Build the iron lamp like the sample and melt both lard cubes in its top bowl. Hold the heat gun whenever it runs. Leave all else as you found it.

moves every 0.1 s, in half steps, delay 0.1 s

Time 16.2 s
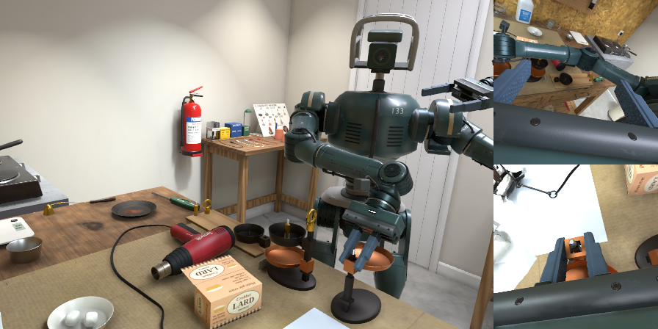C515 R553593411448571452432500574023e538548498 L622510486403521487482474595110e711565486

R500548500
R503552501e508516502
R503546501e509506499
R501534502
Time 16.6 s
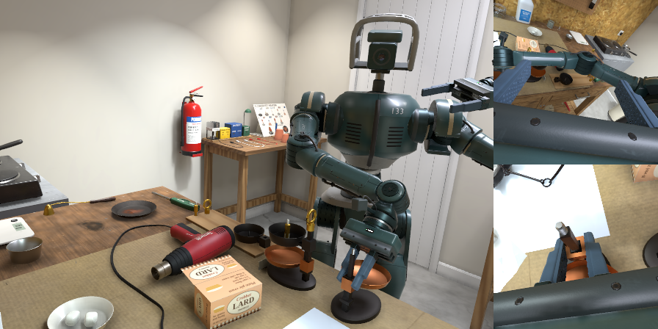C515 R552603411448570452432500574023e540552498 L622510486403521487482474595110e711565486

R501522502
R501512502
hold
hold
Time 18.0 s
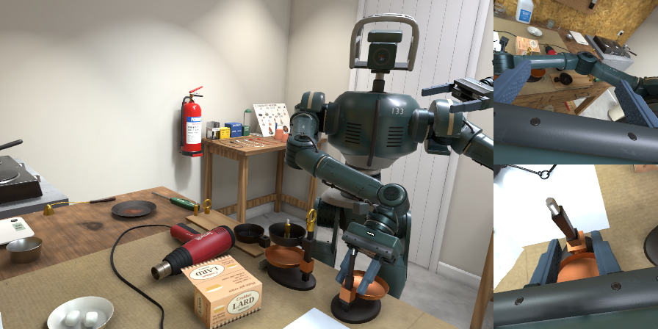C515 R557601415448571452432500573040e537550499 L622510486403521487482474595110e711565486

R524462558500494500500
R514476571502490499500
R505482591502484499500
R501486608500478500500e417472530
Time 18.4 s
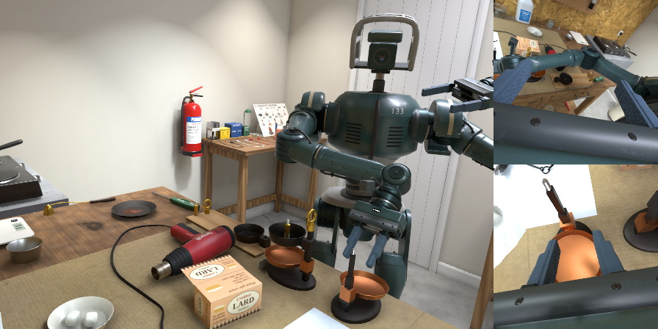C515 R561594428452571448427500569044e525548502 L622510486403521488482474595110e711565486

R497490617501474502500e420464534
R493490617501472502500
R482496608503466501500
R468500596503458501500
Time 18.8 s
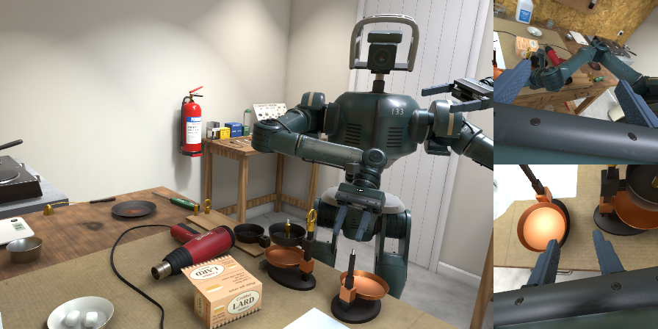C515 R561591453463570439415500552044e508543511 L622510486403521488482474595110e711565486

R452506582502450499500
R443510571502444499500
R436514556502442499500
R434516546500440500500
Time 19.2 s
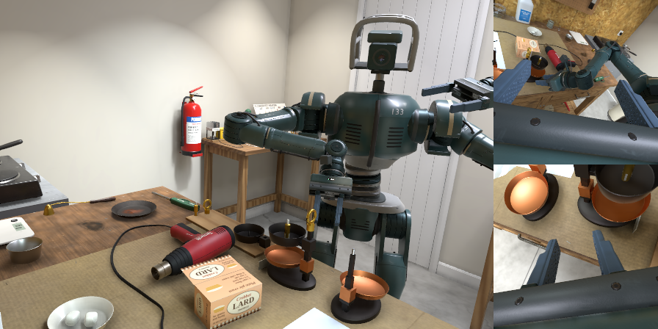C515 R550592470488571431401500517044e485540538 L622510486403521488482474595110e711565486

R432516538500440500500
R432516531500444500500
R440512521499452498500
R451510512499460498500
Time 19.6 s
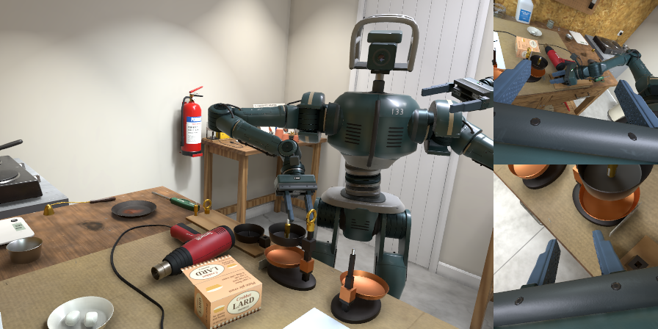C515 R535596477517572432403500475044e476537570 L622510486403521488482474595110e711565486

R456510509500466500500
R459510509498468501500
R457510510498466501500
R456510509500466500500
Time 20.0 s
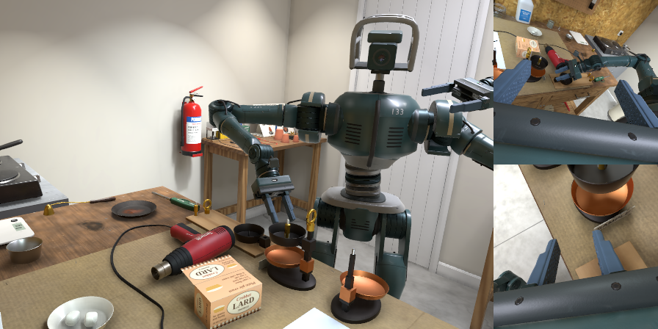C515 R526598480534571438413500452044e477537579 L622510486403521488482474595110e711565486

R460508508500468500500
R468508508500472500500
R476506508500480500500
R489502502498488501500
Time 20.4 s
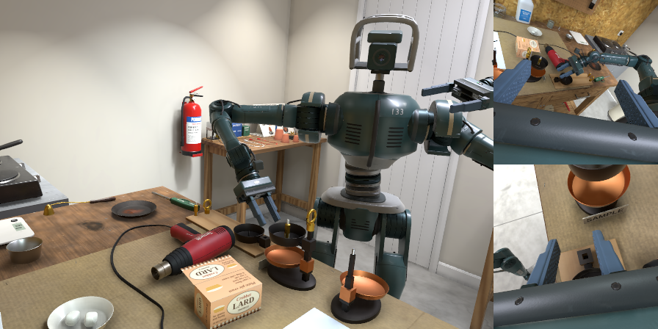C515 R517600482547571447425500434044e477537580 L622510486403521487482474595110e711565486

hold
R501500502500500500500
hold
hold
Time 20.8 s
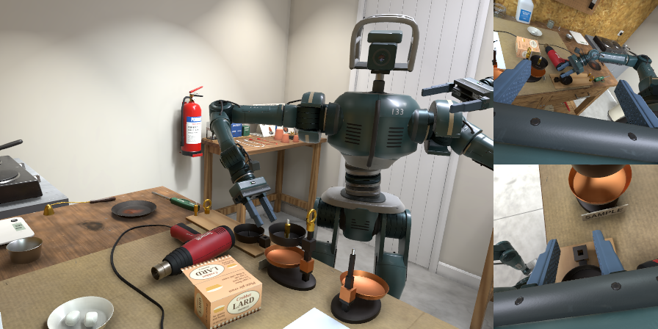C515 R517600482548571448427500432044e477537580 L622510486403521487482474595110e711565486

hold
R501520497500500500492e498498489
R502538496e497498480
R504550495
